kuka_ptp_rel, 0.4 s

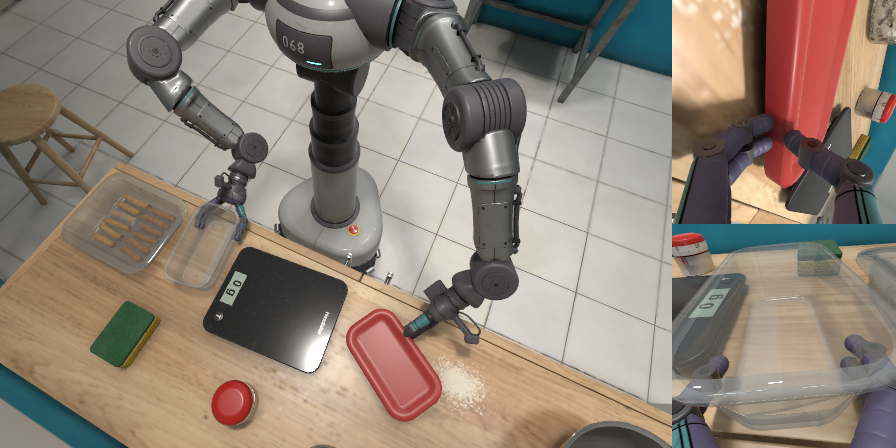R joints 85 14 48 101 -4 77 39, 429 -36 23, 95 12 -29, 12 -99 0, 70, tips 0 -40 96, 8 41 97, -8 40 97. L joints 108 35 -13 61 70 -50 59, 452 363 36, 61 -40 -68, 57 -37 73, 6, tips 0 6 92, 8 -12 97, -8 -12 97. Torso joints 279. Camera 601 305 657, -40 -20 -89, -44 90 0

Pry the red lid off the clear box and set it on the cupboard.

R: GRIP(54.8)
L: PTP_REL {A1 -2.20, A2 0.25, A3 0.98, A4 -1.59, A5 0.24, A6 -0.26, A7 -0.07}
L: GRIP(0.0)
L: SET_thumb({thumb_x 0.0, thumb_y 0.6, thumb_z 1.7})
